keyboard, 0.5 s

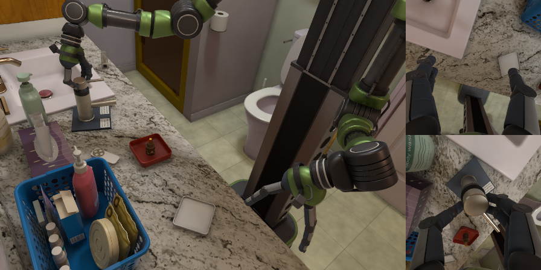R -361 602 878, 5 99 12, 32 -13 94, 33, tips 0 -23 144, 12 29 146, -12 25 146. L 241 562 351, -27 94 -21, -78 -9 62, 126, tips 0 75 145, 12 -74 147, -12 -74 147. Base. Camera 776, 9 67 74, 99 -13 0

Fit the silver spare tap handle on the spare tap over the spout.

R> r2 w1 x15 thumb 0 -7 4 index 0 7 3 middle 0 6 3 L> r1 w1
